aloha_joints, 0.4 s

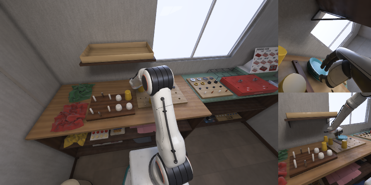R joints -9 35 99 -111 69 109, 766 -108 976, 28 -47 -83, 50 -67 55, 22, tips 22 45 177, 34 88 178, 9 88 177, -14 57 94, -30 56 85. Torso joints 521. Base. Head -8 45. Camera 23 145 1590, 70 -10 -70, -14 -99 0
[-0.163, 0.605, 1.736, -1.944, 1.213, 1.897, 0.16, 0.022, 0.045, 0.177, 0.034, 0.088, 0.178, 0.009, 0.088, 0.177, -0.014, 0.057, 0.094, -0.030, 0.056, 0.085, 0.521, 0.000, 0.000, 0.000, -0.141, 0.780]

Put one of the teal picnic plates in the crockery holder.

[-0.119, 0.694, 1.719, -2.114, 1.290, 2.045, 0.16, 0.022, 0.045, 0.177, 0.034, 0.088, 0.178, 0.009, 0.089, 0.178, -0.015, 0.057, 0.094, -0.030, 0.055, 0.084, 0.521, 0.000, 0.000, 0.000, -0.142, 0.779]
